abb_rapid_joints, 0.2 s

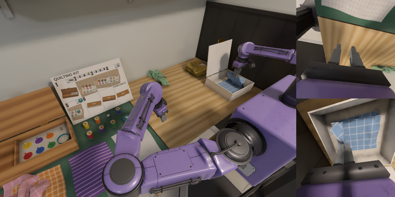R joints 137 85 39 103 -59 -105 53, 446 -485 106, 0 -8 -100, 6 99 -8, 4. L joints 104 79 78 129 -49 -90 -13, 395 228 139, 1 -31 -95, 100 4 0, 30. Torso joints 690. Base. Camera 4 541 717, 64 -38 -67, -53 -85 -2
T_ROB_R: MoveAbsJ [136.8,84.6,38.9,102.9,-58.8,-104.5,53.0], vmax, fine, tool0;
T_ROB_R: g_MoveTo 3.7;
T_ROB_L: MoveAbsJ [104.1,79.1,77.6,128.6,-48.8,-90.2,-13.1], vmax, fine, tool0;
T_ROB_L: g_MoveTo 29.9;
Set_torso [689.6];
Set_base [0.0,0.0,0.0];

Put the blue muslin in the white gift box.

T_ROB_R: MoveAbsJ [135.2,81.7,37.6,106.5,-62.3,-101.7,57.7], vmax, fine, tool0;
T_ROB_R: g_MoveTo 3.8;
